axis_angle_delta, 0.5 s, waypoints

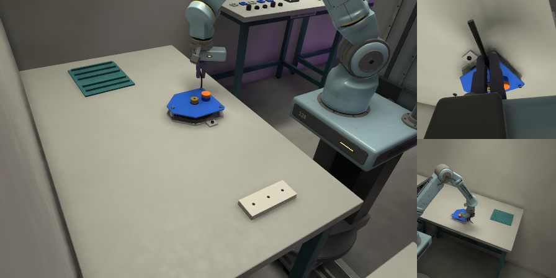R 437 -293 70, 2 3 -100, -87 49 -1, 4. Base. Camera 924 502 543, -44 -65 -62, -85 52 6

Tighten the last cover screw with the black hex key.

position: 0.3 0.4 1.1; rotation: 0.04 0.03 1.00 13.2; gripper: 0.0
base: 0.0 0.0 0.0
